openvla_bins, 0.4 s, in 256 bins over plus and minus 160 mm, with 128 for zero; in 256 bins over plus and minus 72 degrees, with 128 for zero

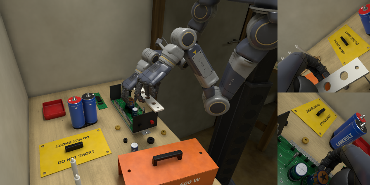R -36 39 957, -3 85 52, -84 26 -47, 23, tips 16 28 124, 23 66 125, 6 66 125, -10 40 61, -21 40 55. L 32 16 693, -3 86 51, 89 -21 40, 30, tips 15 -23 124, 24 -68 126, 7 -68 125, -10 -43 56, -22 -42 51. Base. Camera 611, 3 -86 -51

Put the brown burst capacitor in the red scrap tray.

128 101 112 128 128 128 22 128 132 126 128 126 127 128 127 127 128 129 126 127 128 126 128 128 128 128 128 128 41 128 128 128 128 128 128 128 128 128 128 128 128 128 128 128 128 128 128
